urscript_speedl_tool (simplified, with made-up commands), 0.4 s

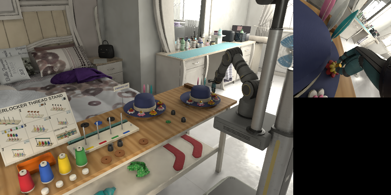R 550 715 1726, 0 100 0, 10 0 100, 9, tips 12 26 104, 20 48 105, 4 48 105. Base. Camera 784, -1 40 92, 100 2 0

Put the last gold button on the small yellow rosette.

speedl(in_tool([0.000, 0.000, 0.013, 0.00, 0.00, 0.00]), a=5)
rq_move(255)
set_thumb([0.000, 0.000, 0.000])
set_index([0.000, 0.000, 0.000])
set_middle([0.000, 0.000, 0.000])
set_base([0.000, 0.000, 0.000])
